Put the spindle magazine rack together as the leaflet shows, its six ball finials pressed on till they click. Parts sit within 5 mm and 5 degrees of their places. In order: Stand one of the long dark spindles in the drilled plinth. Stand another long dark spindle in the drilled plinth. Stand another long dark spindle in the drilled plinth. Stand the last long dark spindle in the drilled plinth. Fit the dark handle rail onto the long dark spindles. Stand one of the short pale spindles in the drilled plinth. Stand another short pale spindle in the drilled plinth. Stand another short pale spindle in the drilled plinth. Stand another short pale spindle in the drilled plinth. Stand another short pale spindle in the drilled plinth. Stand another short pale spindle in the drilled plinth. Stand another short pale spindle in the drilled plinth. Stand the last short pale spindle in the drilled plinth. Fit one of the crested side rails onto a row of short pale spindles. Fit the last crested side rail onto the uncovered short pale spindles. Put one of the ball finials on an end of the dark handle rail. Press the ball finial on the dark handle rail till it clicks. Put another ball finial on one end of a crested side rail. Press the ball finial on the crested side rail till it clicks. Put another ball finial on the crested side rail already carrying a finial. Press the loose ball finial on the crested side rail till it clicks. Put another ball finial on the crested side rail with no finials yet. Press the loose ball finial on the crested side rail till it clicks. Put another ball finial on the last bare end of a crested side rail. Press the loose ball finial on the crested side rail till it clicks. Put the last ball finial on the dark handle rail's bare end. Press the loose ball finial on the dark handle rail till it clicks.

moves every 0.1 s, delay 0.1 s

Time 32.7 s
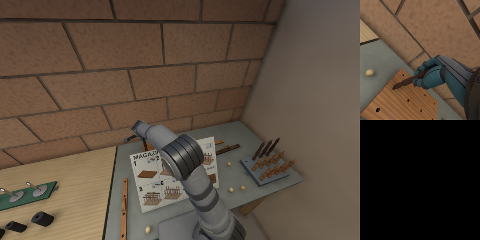C538 R444641380499600505472495596006t511531604i520551605m505549605e501568296

Rt501505498i500497499
Rt501504499m500498500
R500497500t501502499i500498500m500499500
R500492500t501503499
R501489499
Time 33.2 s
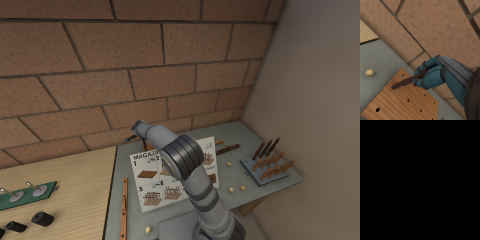C538 R444641379499600505472495596007t512530604i520551606m505549605e501568296

R503488497t501503499
R503491496t501502499
Rt501501500i499499499
R501499499i499498499
R501501500t501505499i499497499m500498499
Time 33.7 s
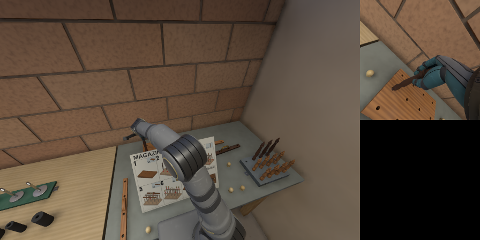C538 R444638378499600505472495596008t512530604i520551605m505549605e502567295

Rt501508498i499496499
hold
Rt501506498
Rt501504499i500497499
Rt501503499m501499500
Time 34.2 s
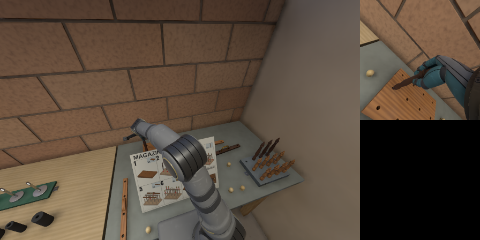C538 R444638378499600505472495596006t512531604i520551605m505548605e502567295

Rt501502499i500498499m501500500
Rt501501500
R500500501
R499501502t501505498i499497499m500498499
R499503502t501507498i499496499
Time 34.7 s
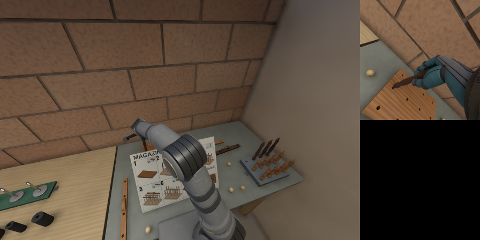C538 R444638378499600505472495596008t513530605i520551605m506549605e502567295

R500506501
R500508500t501507498
R501509500i499495499m499497499
hold
Rm500498499
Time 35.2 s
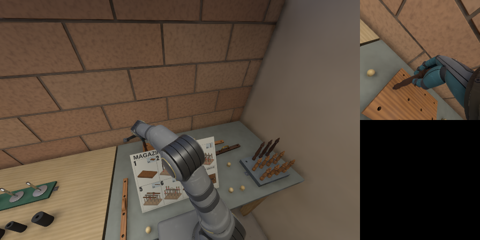C538 R444641379499600505472495596006t513531604i520551605m505548605e501567295

Rt500505499i499497499m500499500
Rt500504499m501500500
Rt500503499i499498499m500501500
Rt501502499i500498499
R501498501
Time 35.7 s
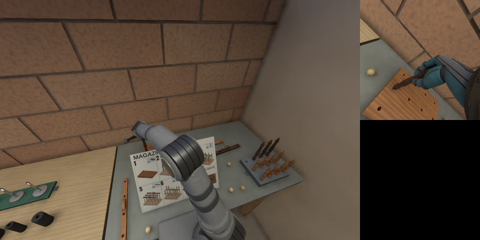C538 R444641379499600505472495596007t512531604i520551605m505549605e501568295

R501494501t501503499i500497499
R501491501t501507498i499495499m500498499
R501488500t501508498m500497499
R500490500
Ri499495498
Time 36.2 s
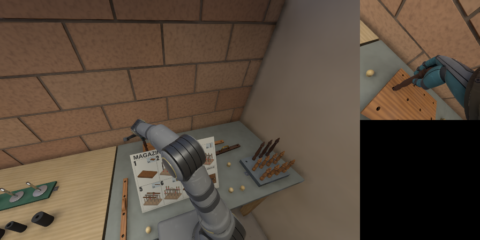C538 R444639379499600505472495596006t513531604i520551605m505548605e502567295

R500498500t501506498i499496498
Rt501504499i499497499m500499500
R501501500t500503499
Ri499496499
Ri499497499m500499500
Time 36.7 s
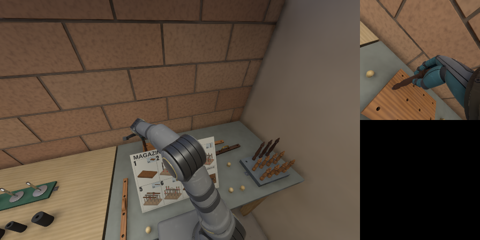C538 R444638379499600505472495596007t512531604i520551605m505548605e502567295

hold
Rt501503499m500501500
hold
hold
R501499502t501505499i500496499m500498499
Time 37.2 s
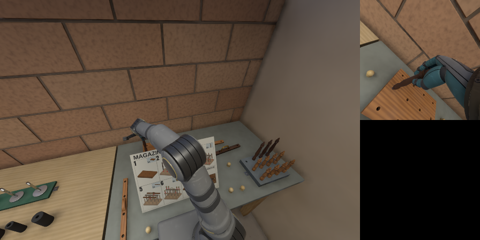C538 R444638379499600505472495596007t512530604i520551605m505549605e502567295

R502500502t501507498i500495499m500497499
R502502502
R501505502
R501508501t501505499i499496499
R501509501t501504499i499497499m500499500
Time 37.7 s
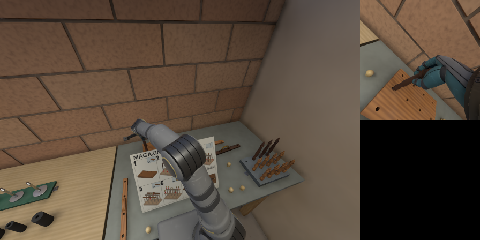C538 R444639379499600505472495596006t512531604i521551605m505548605e502567295

Rt501503499i499498499m501500500
Rt501502499
hold
R501500500t500502500i499498500m499500500
Rt500505499i499497499m499499500
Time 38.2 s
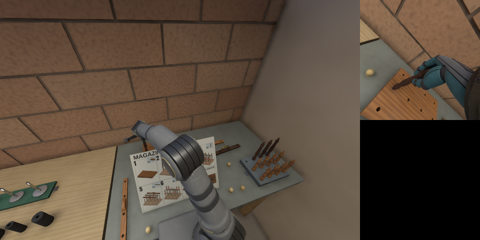C538 R444641379499600505472495596007t513530604i520551605m506549605e501568296

Rt501507498i499495499m499498499
R501502501t501505499i500497499
R501506501t501504499m500499500
R502511502t500502499i500499499
R502514501t499500500i499500500m500501500
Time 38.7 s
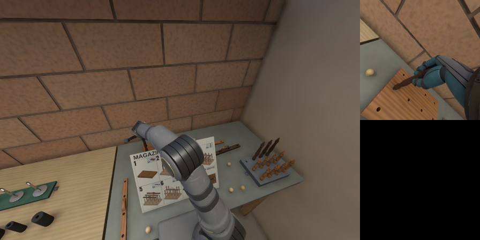C538 R444642379499600505472495596006t512531605i520551605m505548605e501568296

R502513502t500499500i499501500m500501500
R502509501t500498500i499501500m500502500
Rt501498500i500502500m500503500
Rt501498500i500503500m500503500
Rt501491500i500508500m500509500
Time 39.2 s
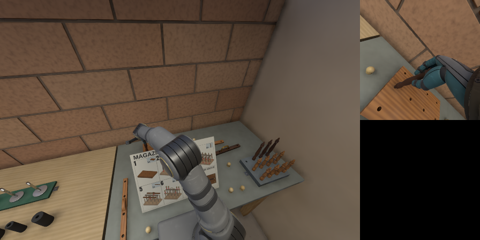C538 R445646380499600505472495596014t512527605i520554606m505552605e500569297

Rt501490499i500506500
Rt500500499i500497500m500499500
Rt500507500
Rt500506500i500494500
Rt500505500i500494500m500495500
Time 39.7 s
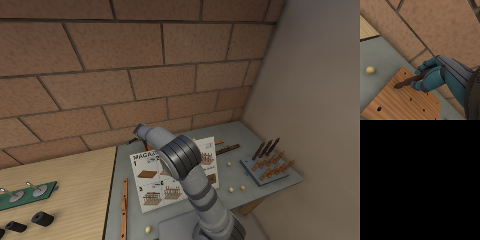C538 R445646380499600505472495596015t513525604i520554606m505553605e500569297

Rt500501500i500499500m500499500
Rt500505499i500497499m500498499
Rt501508497i500496498m500497498
Rt501508498
Rm500497499
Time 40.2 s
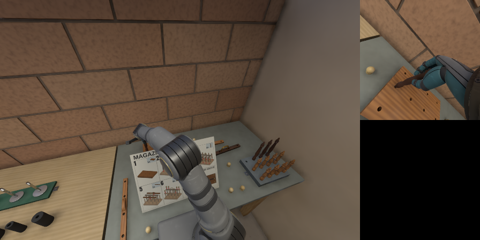C538 R445646379499600505472495596009t513529604i520550605m505551604e500569297

hold
hold
R501498501t500506498m500497499
R501496501
R501496500
R501497498
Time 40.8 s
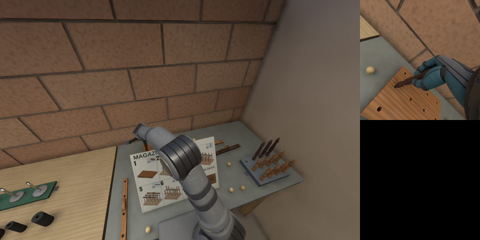C538 R445646380499600505472495596009t513529604i520550605m505550605e500569296

hold
hold
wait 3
R501501500
R501502500
R501504500
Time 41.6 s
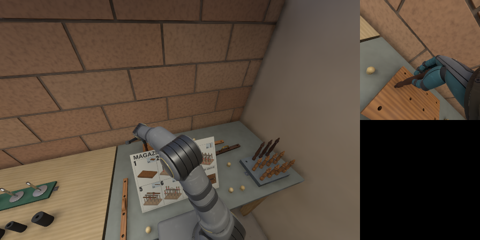C538 R445645379499600505472495596009t513529604i520550605m505550605e500568296

R501506500
R501507500
R501506500
hold
hold
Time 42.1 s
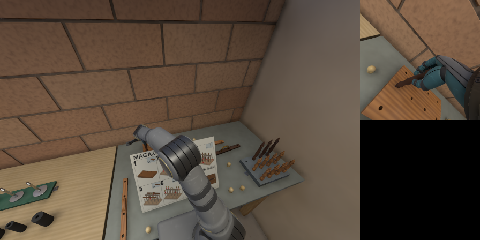C538 R445648379499600505472495596009t513529604i520550605m505550605e499569296

hold
hold
R500503501
R499507502
R499510502
R498511502t501505499
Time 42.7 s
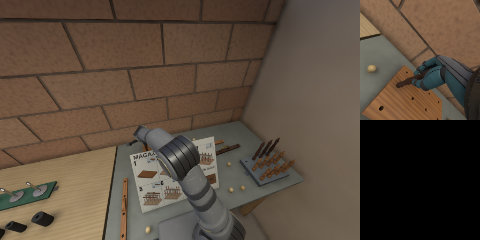C538 R444650379499600505472495596009t513529604i520550605m505550605e498570297

R499508502t500502500i500499500m500499500
Rt500499500i500501500m500501500
Rt500499500i500502500m500502500
Rt500498500i500503500m500502500
Rt500498500i500503500m500503500
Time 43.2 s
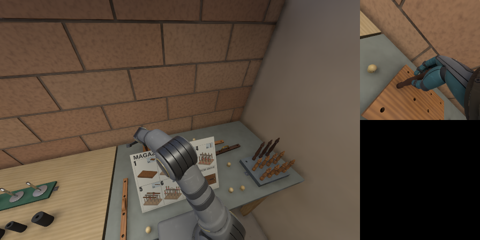C538 R444652380499600505472495596013t513527604i520551605m505552605e497571298

Rt500494500i500506500m500506500
Rt500493500i500507500m500507500
Rt500494500m500506500
Rt500496500i500504500
hold
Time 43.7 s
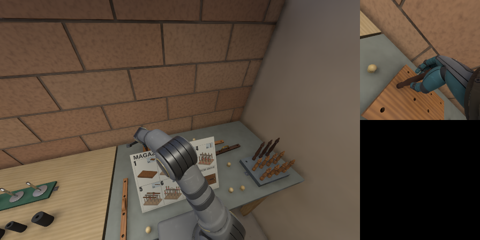C538 R444652380499600505472495596027t512520604i520559605m505559605e497571298

hold
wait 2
R501488500
R501476500
R501464501
R501459501
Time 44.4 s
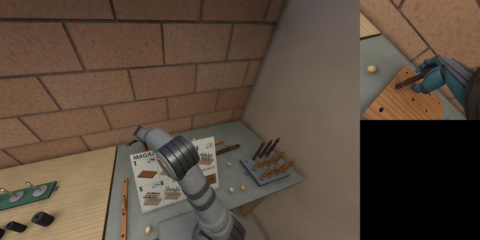C538 R444648379499600505472495596029t512518604i520560605m505560605e498570297

R501458500
R502458501t500501500i500499500m500499500
R505456502t501504499i499500500
R513455505t500501500
R531458511t500503500
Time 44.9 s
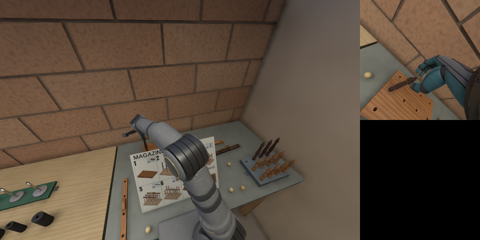C538 R445631380499600505472495596027t513520604i520560605m505560605e503566295

R548465516t500506499i500498500m500498499
R563474521t501507499i500497500m500497500
R570482523t500497501i501500501m500501501
R573488522t500494501
R575492521
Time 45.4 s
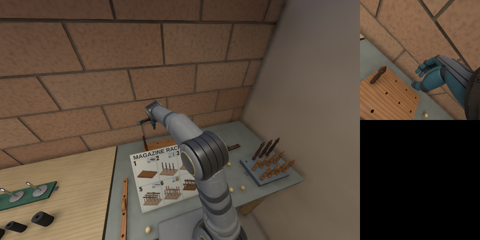C538 R464620386499600505472495596023t513523604i520559605m505559605e513562293

R576493517
R577494513
R577495508
R578495505
R578496501
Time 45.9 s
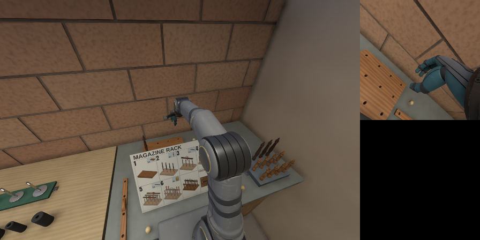C538 R494617392498600505472495596028t513519604i520560606m505560605e523559291

R578495498
R578495495
R577496493
R577496491
R577496490
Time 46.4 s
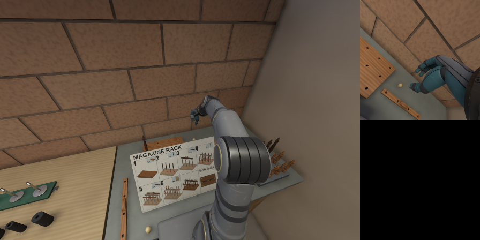C538 R525615391498600505472495596028t513519604i520560606m505560605e530557287

R577496488
R577497487
R576497486
R576498485
R576498485
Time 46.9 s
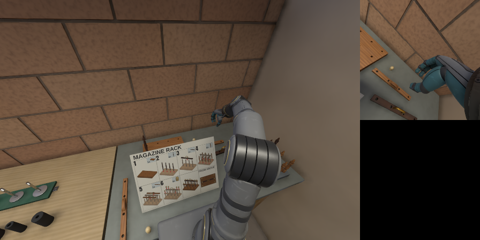C538 R555614385499600505472495596028t513519604i520560606m505560605e535558287

R575499484
R576500484
R575502483
R575503482500500500500
R574506481
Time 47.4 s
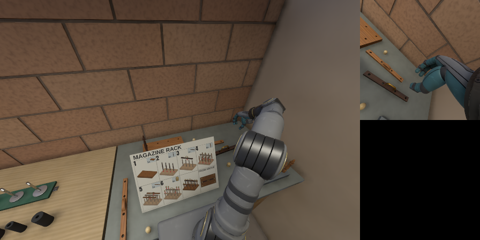C538 R587614378498600505472495596028t513519604i520560606m505560605e546562294

R574509479
R572514477
R567522477
R560529478
R542534484
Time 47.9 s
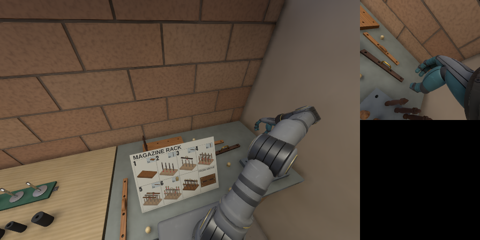C538 R613619370498600505472495596028t513519604i520560606m505560605e558570299

R524534491
R509525496
R502514499
hold
hold
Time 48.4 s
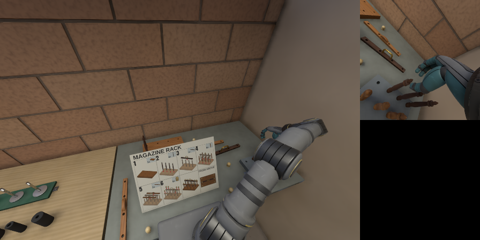C538 R621629367498600505472495596028t513519604i520560606m505560605e566576300

hold
hold
hold
hold
R498500501
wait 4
